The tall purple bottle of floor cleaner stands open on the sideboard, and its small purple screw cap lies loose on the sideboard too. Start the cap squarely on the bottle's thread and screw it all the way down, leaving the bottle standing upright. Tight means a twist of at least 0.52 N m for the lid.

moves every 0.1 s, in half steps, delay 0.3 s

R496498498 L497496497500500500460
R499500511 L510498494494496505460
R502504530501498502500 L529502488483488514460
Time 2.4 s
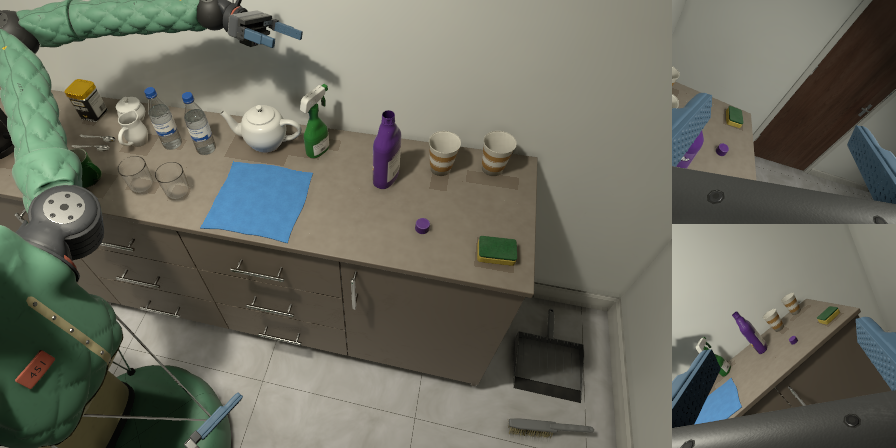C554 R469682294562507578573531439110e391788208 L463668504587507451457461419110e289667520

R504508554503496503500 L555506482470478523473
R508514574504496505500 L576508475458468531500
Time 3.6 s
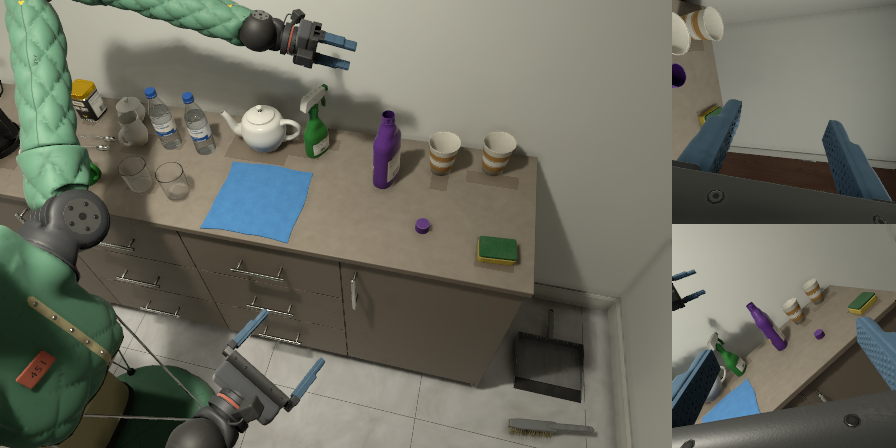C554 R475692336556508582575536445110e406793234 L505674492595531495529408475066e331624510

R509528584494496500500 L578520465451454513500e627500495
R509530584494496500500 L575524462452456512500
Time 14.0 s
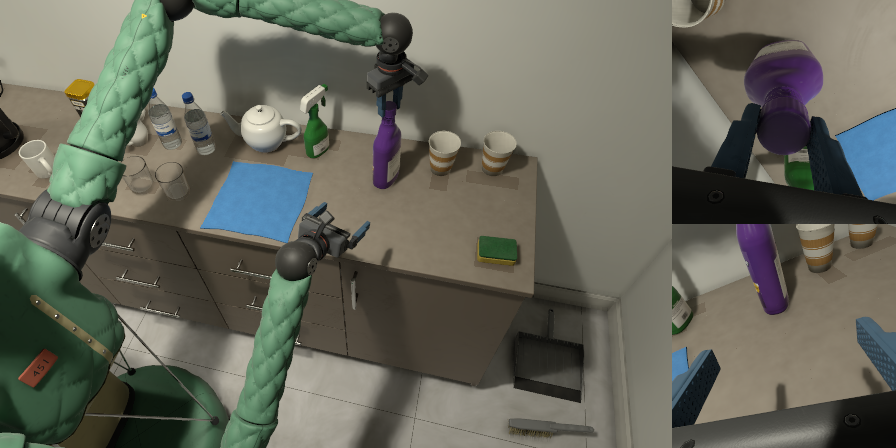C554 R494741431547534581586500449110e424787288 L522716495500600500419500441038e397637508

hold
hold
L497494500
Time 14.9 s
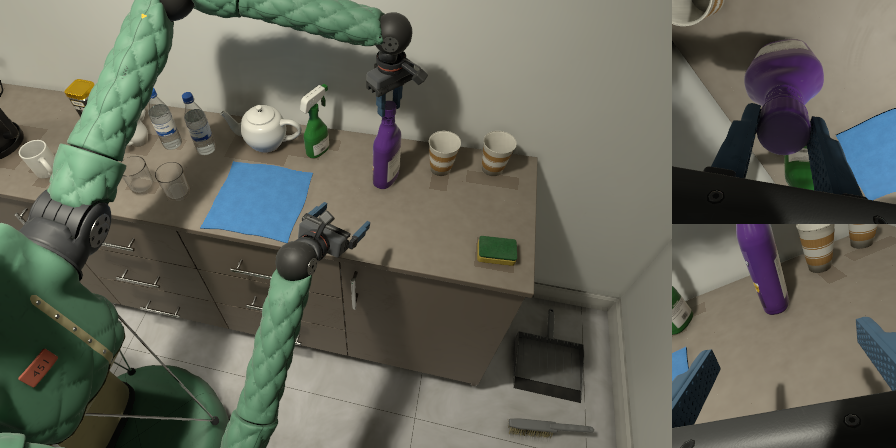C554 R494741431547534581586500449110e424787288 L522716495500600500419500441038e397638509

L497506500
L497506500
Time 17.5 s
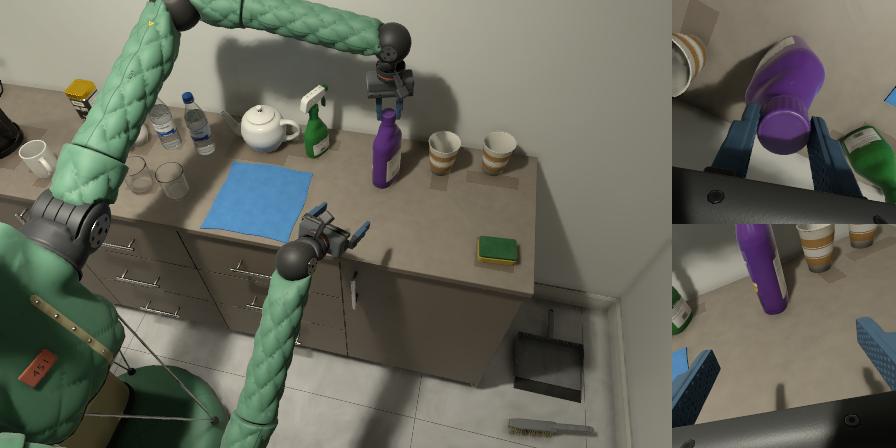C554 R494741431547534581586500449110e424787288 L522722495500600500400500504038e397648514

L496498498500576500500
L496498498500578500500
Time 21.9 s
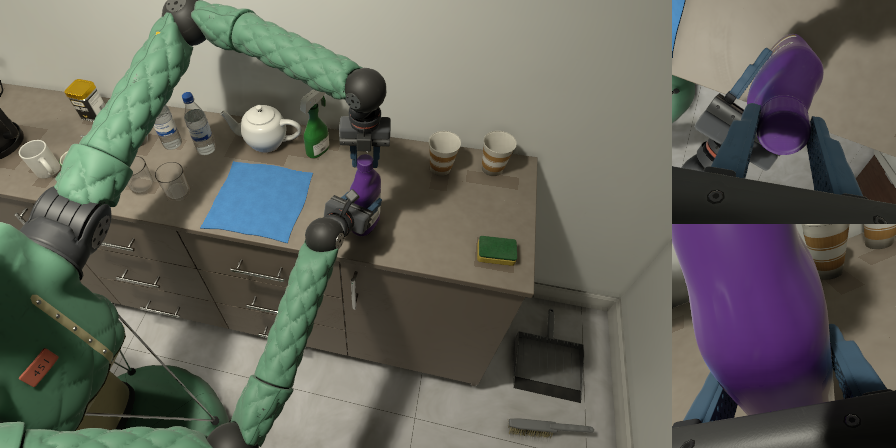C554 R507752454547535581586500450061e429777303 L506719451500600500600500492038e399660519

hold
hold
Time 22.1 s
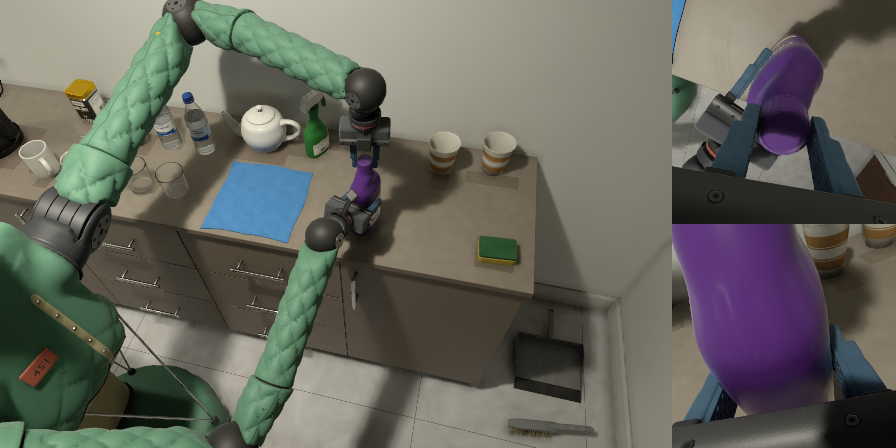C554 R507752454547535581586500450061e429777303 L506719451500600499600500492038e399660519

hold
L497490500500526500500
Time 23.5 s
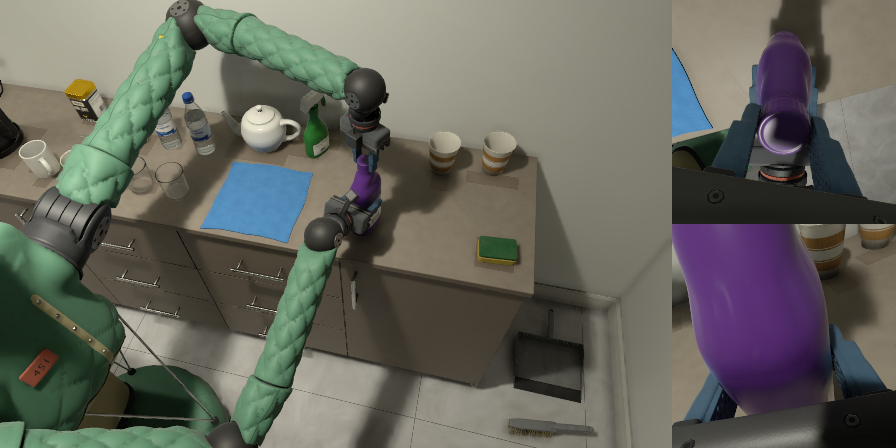C554 R508752454549535580585499448061e429778304 L506719451500600499569499428038e399665521

R496496498501494502500
hold
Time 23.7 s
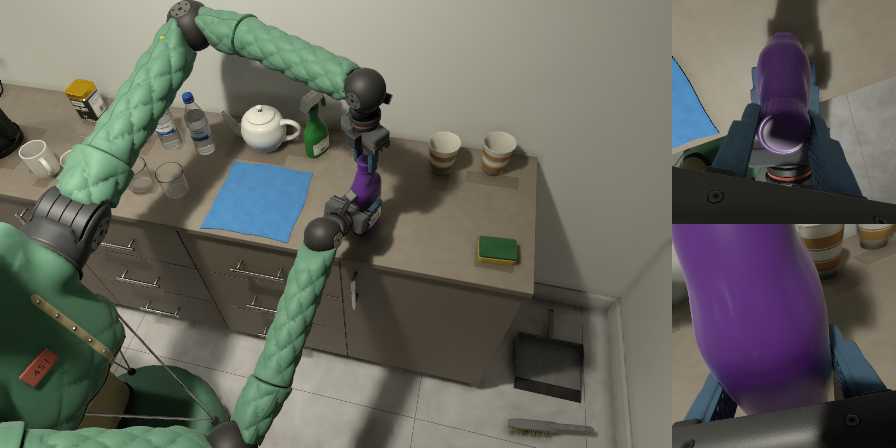C554 R508752454549535580585499448061e429778304 L506719451500600499565499424038e399665521

hold
R496496498500500500500
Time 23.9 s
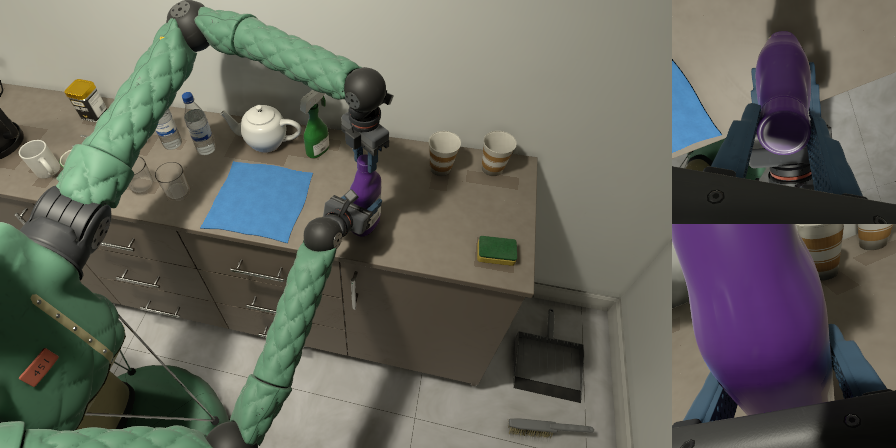C554 R508752454550534580585499447061e429778304 L506719451500600499564499423038e399666521

hold
hold
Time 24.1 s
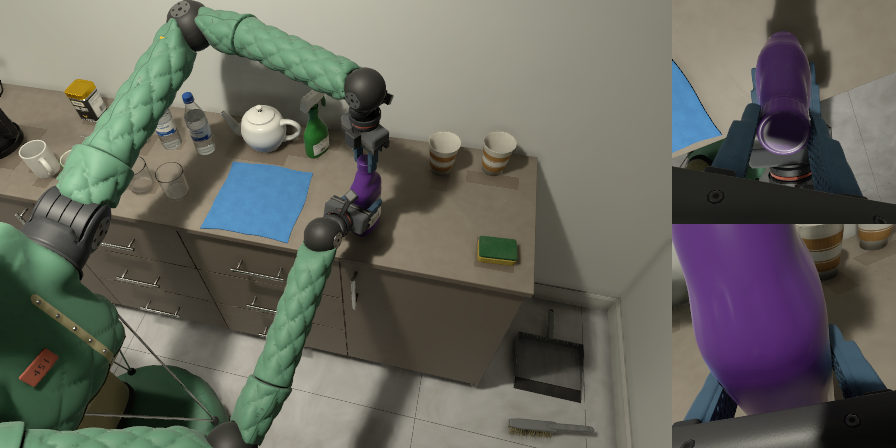C554 R508752454549534580585499448061e429778304 L506719451500600499564499423038e399666521

hold
R497496497500500500500
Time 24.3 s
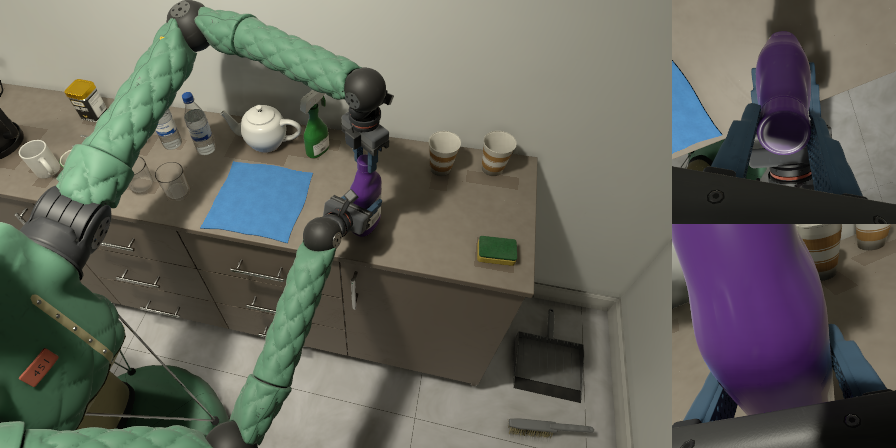C554 R508752454551534579584499446061e428779304 L506719451500600499563499422038e399666521

hold
hold
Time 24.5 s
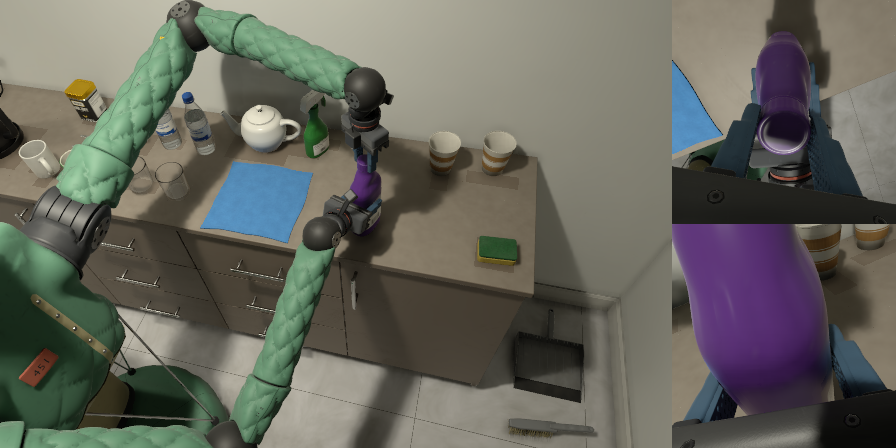C554 R508751454551534579584499446061e428779304 L506719451500600499563499422038e399666521

hold
R496496498500498500538
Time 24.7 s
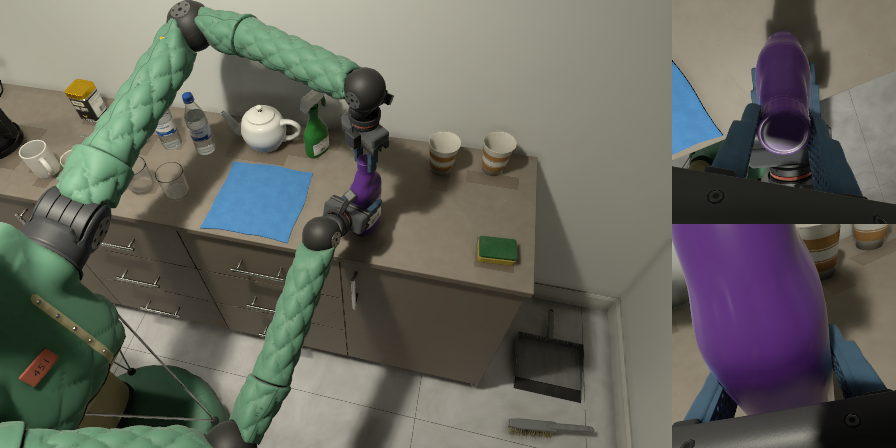C554 R508751454551534579584499446061e428779305 L506719451500600499562499422038e399666521

hold
hold
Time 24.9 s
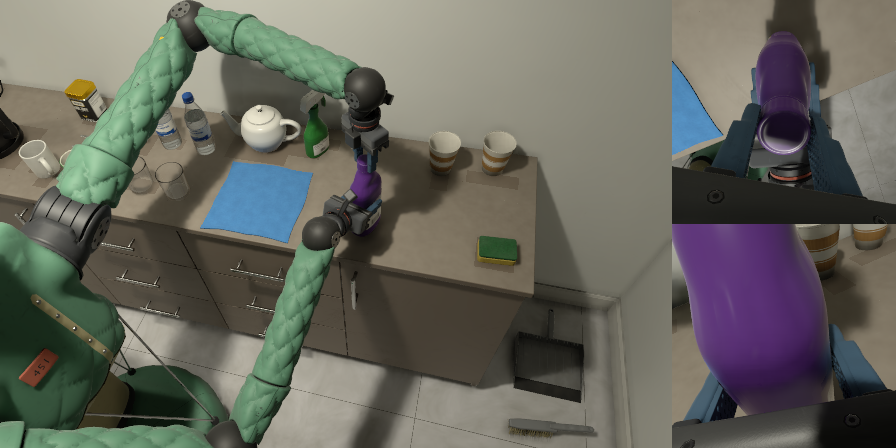C554 R508751454551535579584499446061e428779305 L506719451501600499562499422038e399666521

hold
hold
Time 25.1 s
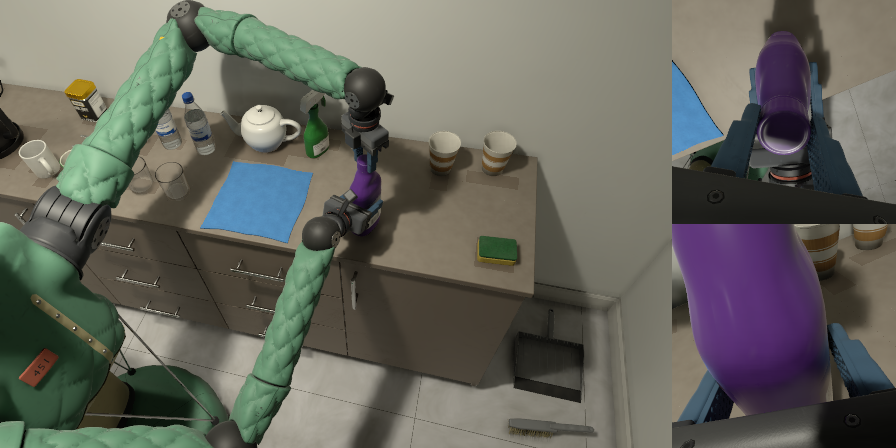C554 R508752454551535579584499446088e428779304 L506719451500600499562500421038e400665521

R491492492501494502500 L501490510500502500500
R482486479501492502500 L509490529
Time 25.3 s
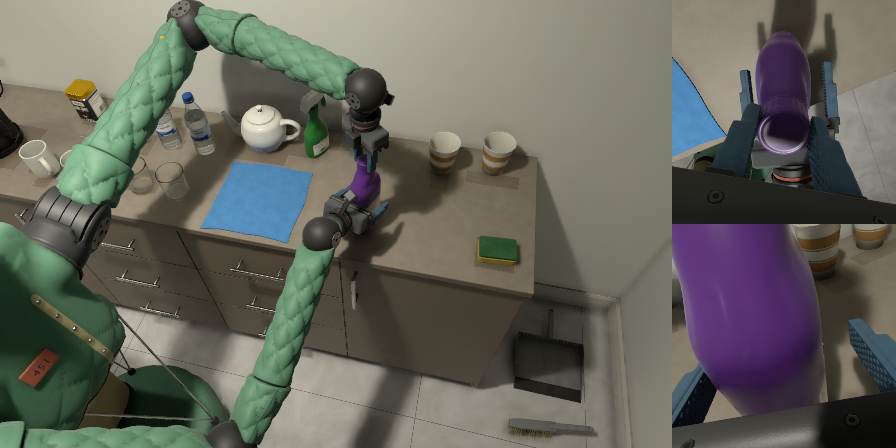C554 R508751453551535579584499446099e428779304 L506719451499600500562500421038e400665520

R474480457 L518490553502502499500
R465474443500498500500 L525490570502502499500
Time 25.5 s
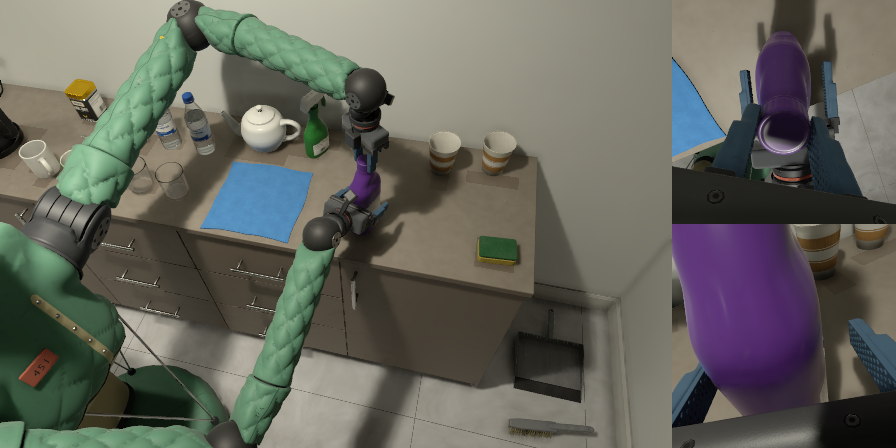C554 R507751453549535580585500447099e428779304 L506719452499600499561500421038e400665521

R461466439 L528490579503502500500
R461462436 L531490583503504500500
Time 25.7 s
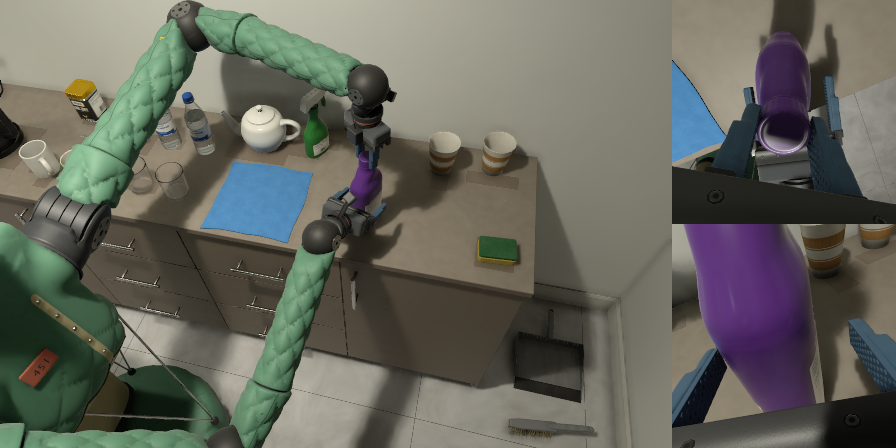C554 R506750451548535581586500449099e429778302 L508719456499600499561500421038e399666521

R464462439 L531490583
R468460446 L530490582502502499500
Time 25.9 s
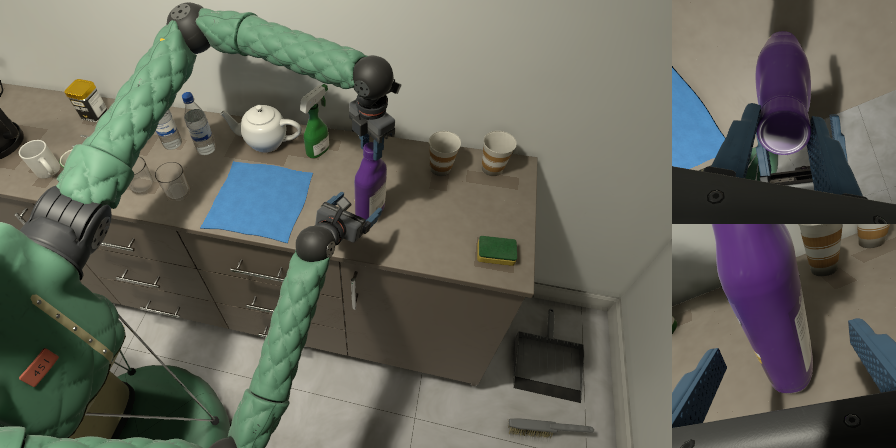C554 R501747443547535581586500449099e428781293 L512719466499600500560500420038e398669522

R474464457 L528490579502502499500
R480470470 L525488573503504500500
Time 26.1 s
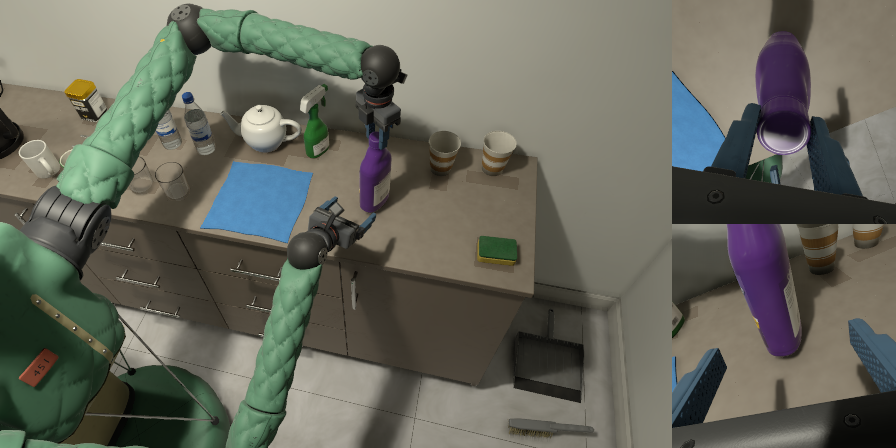C554 R498744438548535581586500449099e428781291 L515719473499600501559501419038e398669522

R487482482 L522490560
L516494547
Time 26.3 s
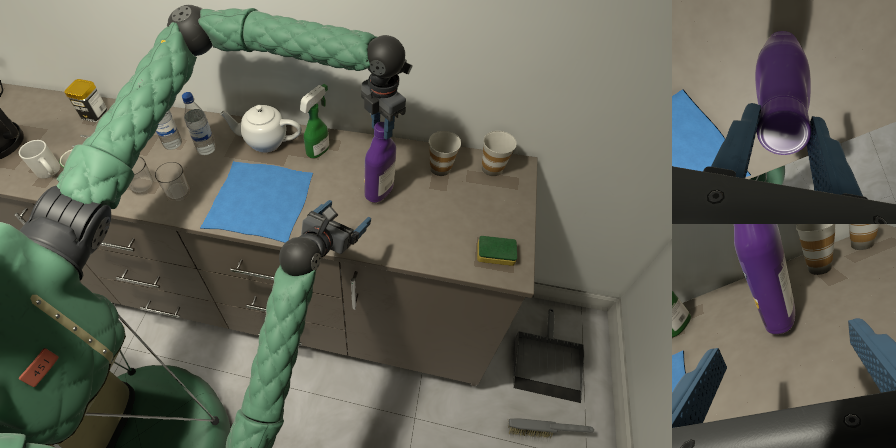C554 R495740433547534581586500449099e428782286 L518719481499600501558501419038e398670523

L509500529
L503504516
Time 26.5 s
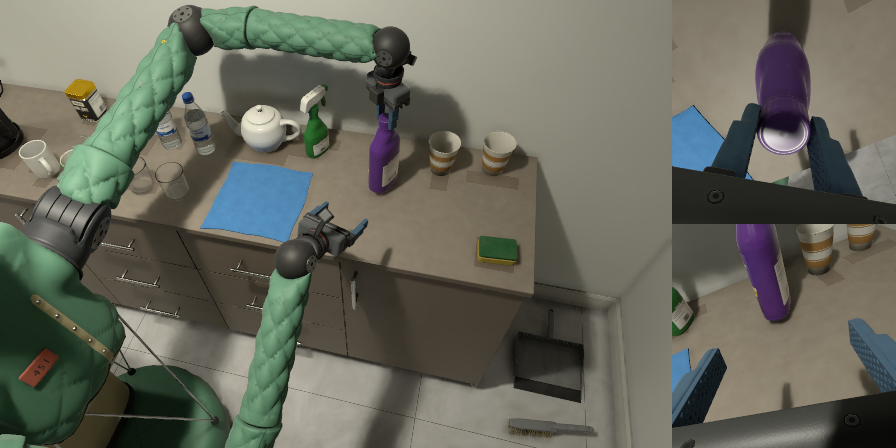C554 R493738430547535581586500449099e428781283 L521719489499600501557502418038e399670522

L498502504
hold
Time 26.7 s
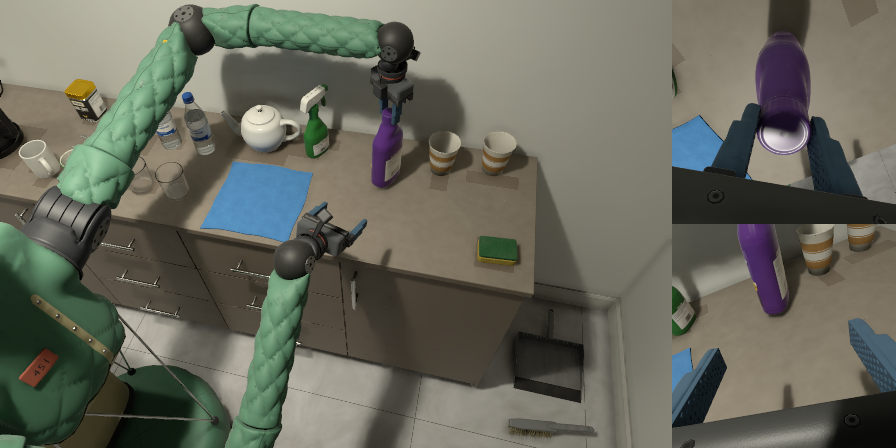C554 R493738429547535581586500450099e428781283 L523719493499600502557502418038e399669522

hold
hold
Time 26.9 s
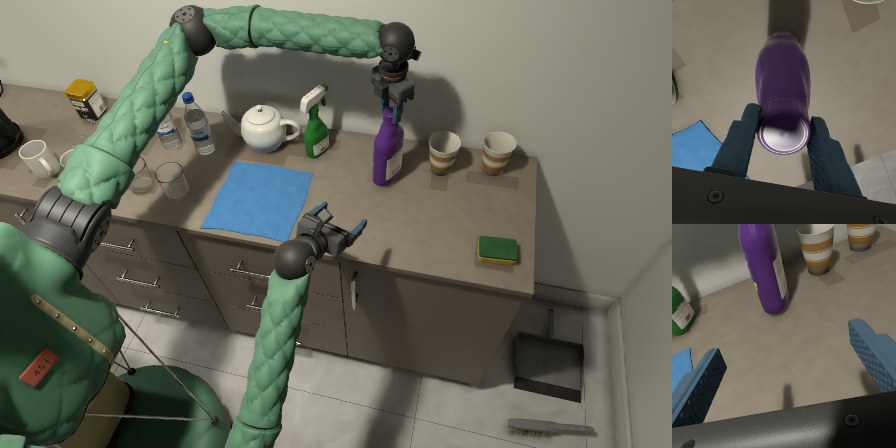C554 R493738430547535581586500450099e428781283 L524721495499600502557502418038e400670522

hold
R499496498 L496492498
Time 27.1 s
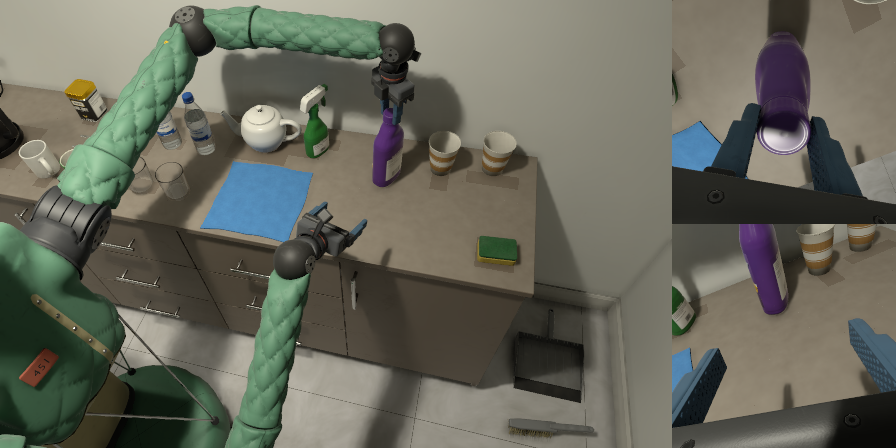C554 R493738430547535581586500450099e428781283 L524721495499600502557502418038e400670522

L496494498
L496496498
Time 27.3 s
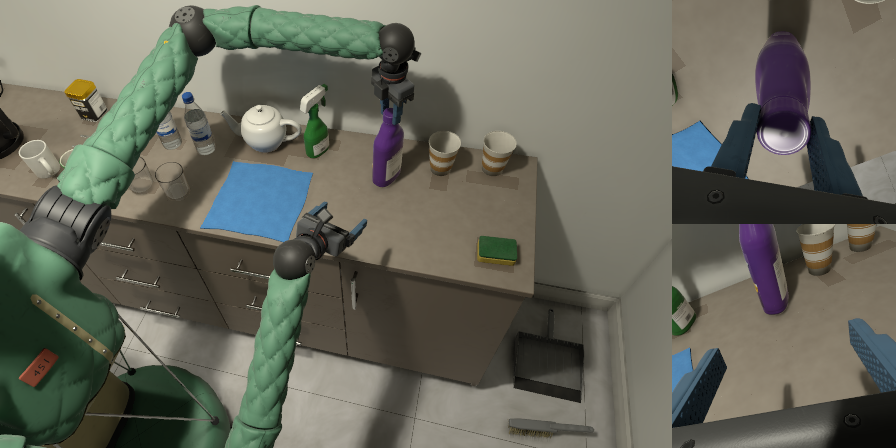C554 R493738430547535581586500450099e428781283 L524721495499600502557502418038e400670522

L496496498
hold
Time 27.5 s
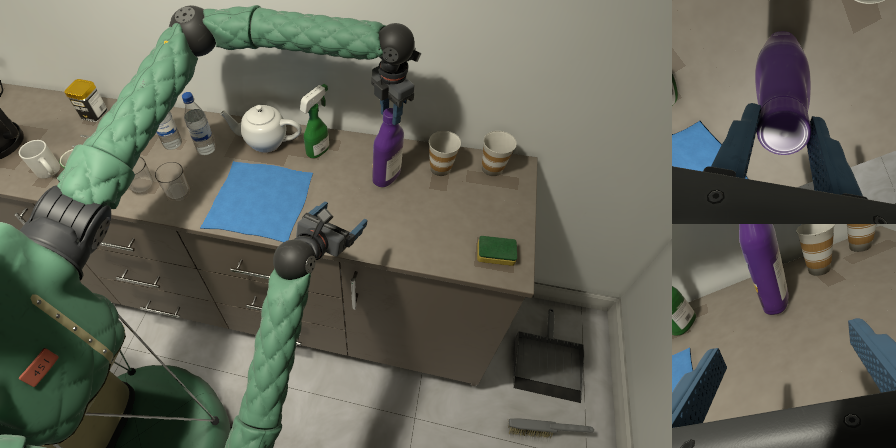C554 R493738430547535581586500450099e428781283 L524722495499600502557502418038e400670522

L496496498
hold
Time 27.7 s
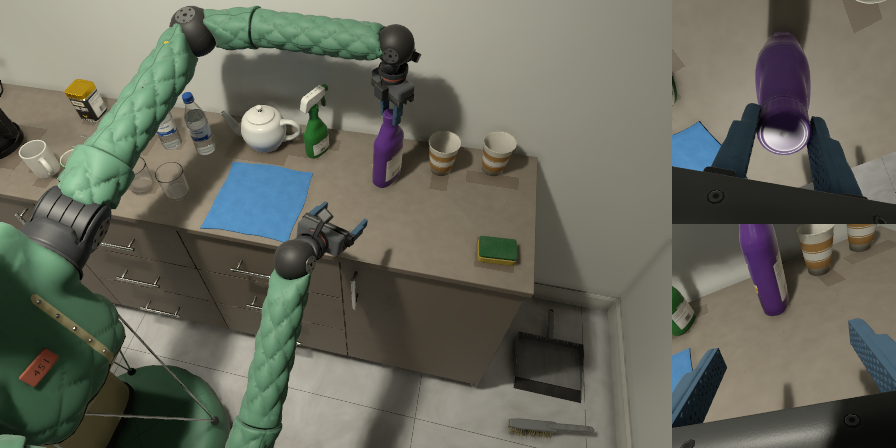C554 R493738430547535581586500450099e428781283 L524722495499600502557502418038e400670522

L496490498
L497490500
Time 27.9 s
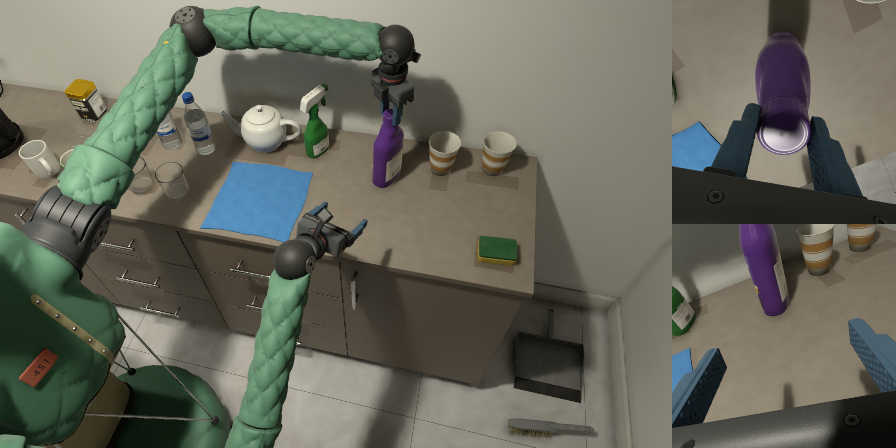C554 R493737430547535581586500450099e428781283 L524722495499600502557502418038e400670522

hold
hold
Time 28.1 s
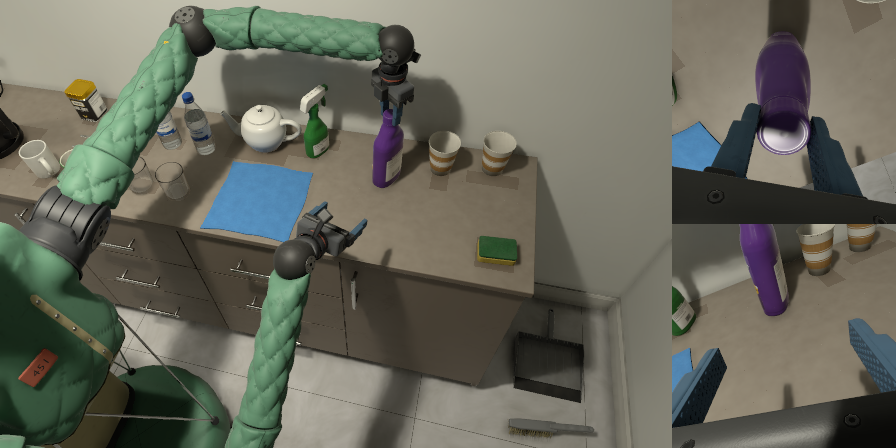C554 R493738430547535581586500450099e428781283 L524722495499600502557502418038e400670522

hold
hold
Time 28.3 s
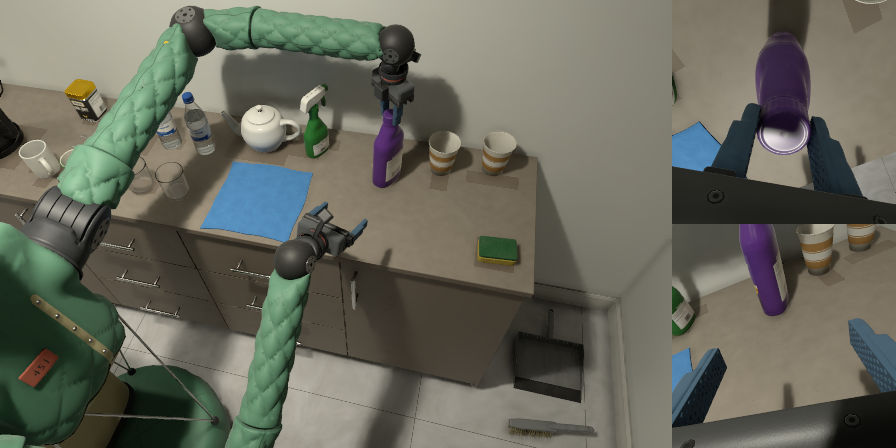C554 R493738430547535581586500450099e428781283 L524722495499600502557502418038e400670522

L496496498500500500537
hold
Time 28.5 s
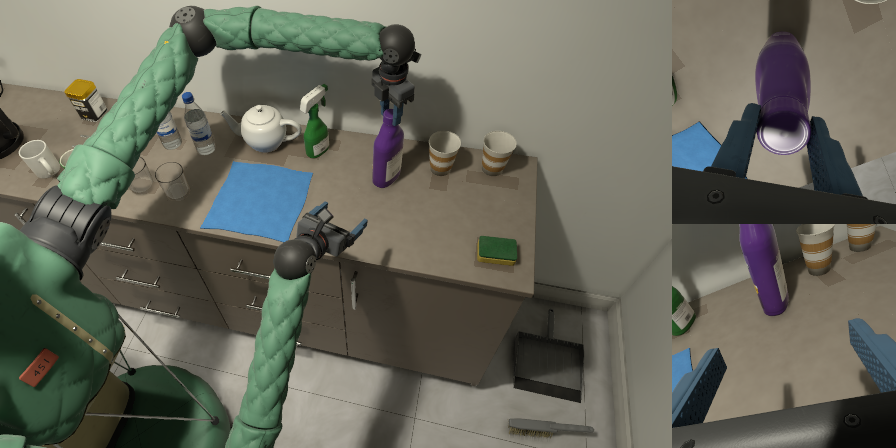C554 R493738430547535581586500450099e428781283 L524722495499600502557502418038e400670522

hold
hold
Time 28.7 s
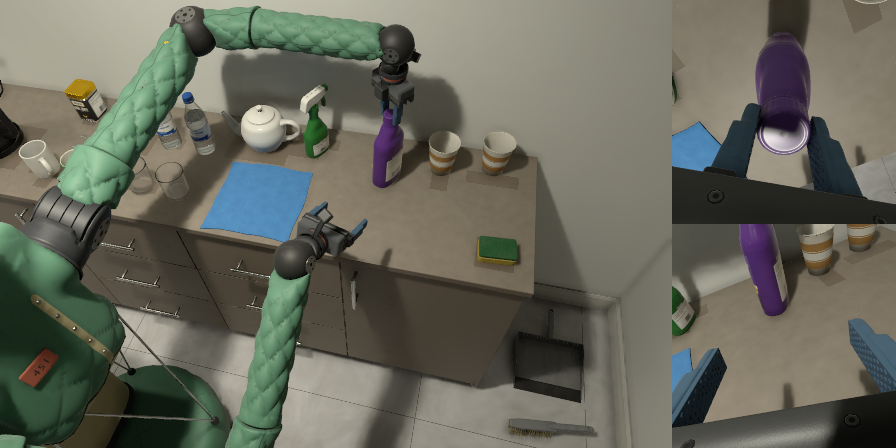C554 R493738430547535581586500450099e428781283 L524722495499600502557502418038e400670522

hold
hold
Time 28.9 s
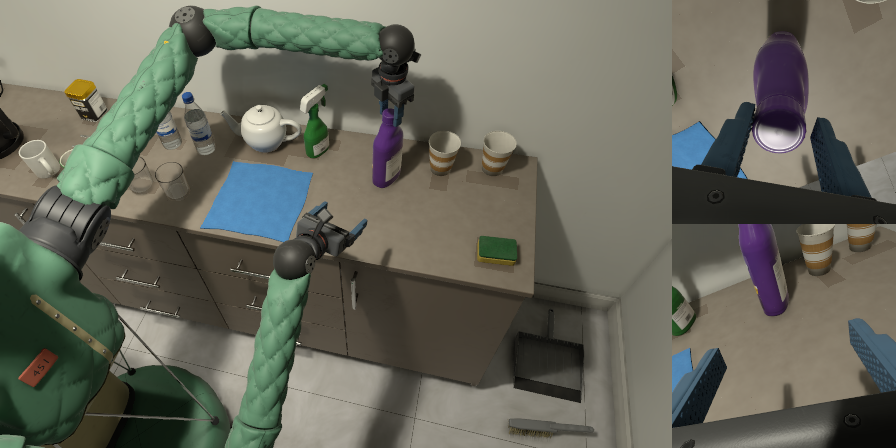C554 R493737429547535581586500450099e428781283 L524722495499600502557502418057e400670522

L496494498
L494478500
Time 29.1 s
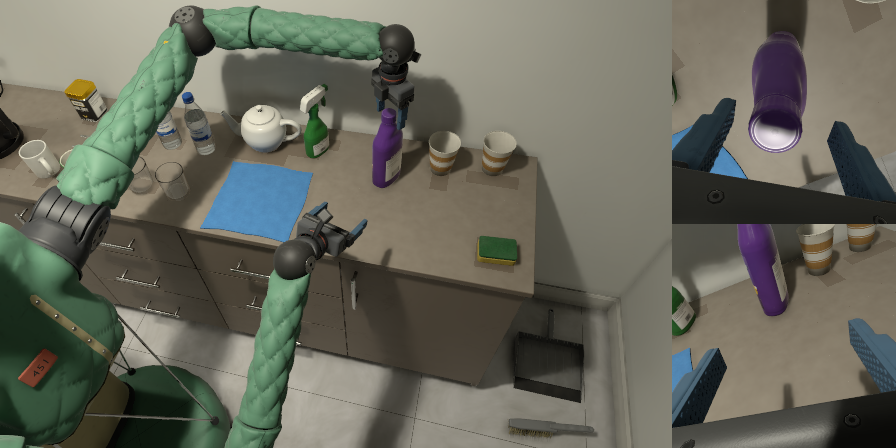C554 R493738429547535581586500450099e428781283 L524722495499600502557502418075e400670522

L493460498500500497500
L492440496504500492500
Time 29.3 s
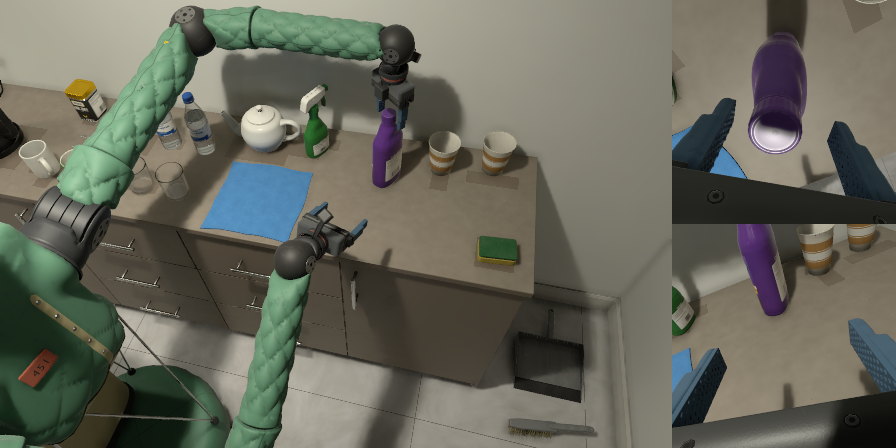C554 R493738430547535581586500450099e428781283 L524722495499600502557502418075e400670522

L486430493510500484500
L480426488513500476500
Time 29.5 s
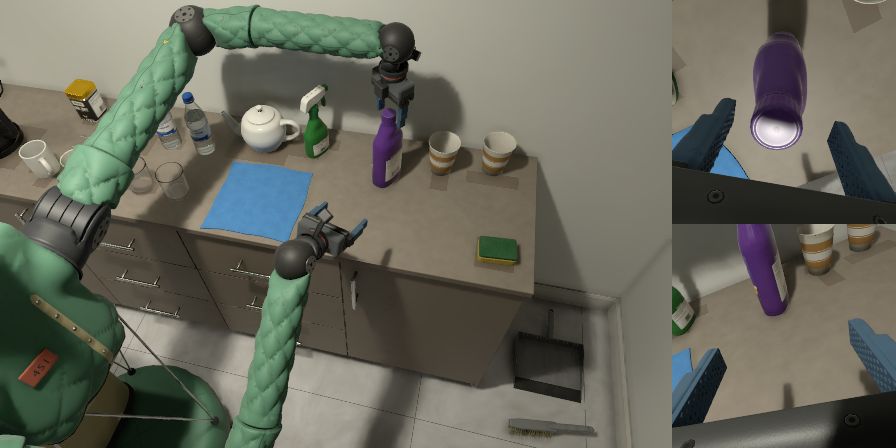C554 R493738430547535581586500450099e428781283 L524719495500600502557501418075e399669522

L471430485515500469500
L469438485515500469500
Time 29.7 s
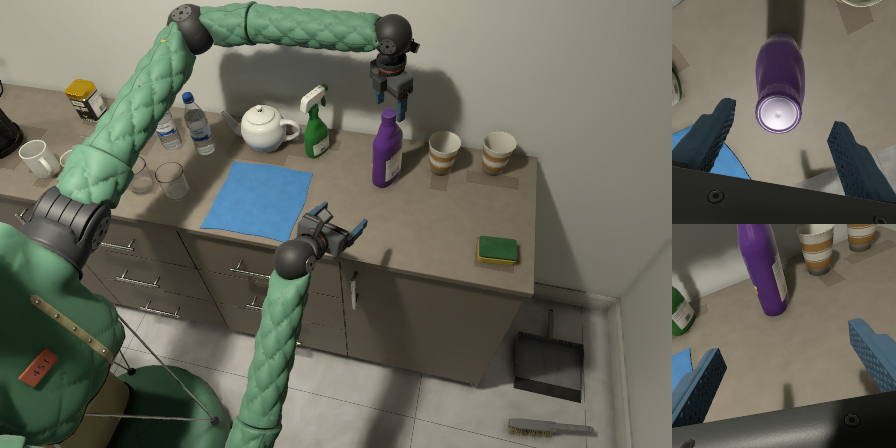C554 R493738430547535581586500450099e428781283 L523712494505600505557501418075e397669523

L467444483515500471500
L474456485512500480500
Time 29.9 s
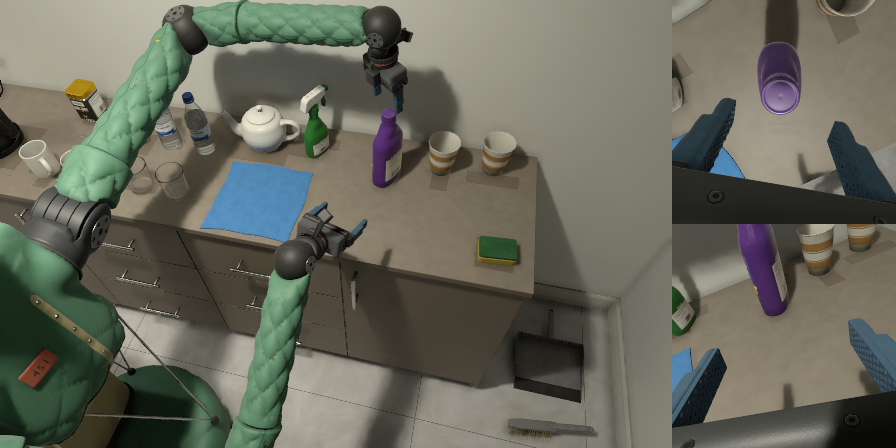C554 R493737429547535581586500450099e428781283 L520705493516598510557499418075e392673526

L481470490507500486500
L490484495
